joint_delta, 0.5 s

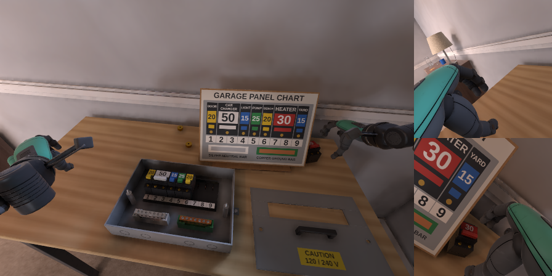R joints 7 63 -1 97 57 -45 13, 543 -452 128, 23 5 -97, 97 -6 22, 76, tips 15 1 124, 23 92 126, 6 92 125, -10 40 66, -21 39 59. L joints 2 71 -16 136 -3 -84 101, 467 359 197, 52 17 -84, -57 -66 -48, 48, tips 15 -15 124, 24 -78 125, 6 -78 125, -10 -40 66, -21 -39 60. Torso joints 287. Base. Camera 122 -6 554, 74 -5 -67, -6 -100 0

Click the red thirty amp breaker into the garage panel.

R859348339169566315185501t500499500i500500500m500500500r500500500l500500500 L497503503503501499502499t500500500i500501500m500500500r500500500l500500499 B500500500
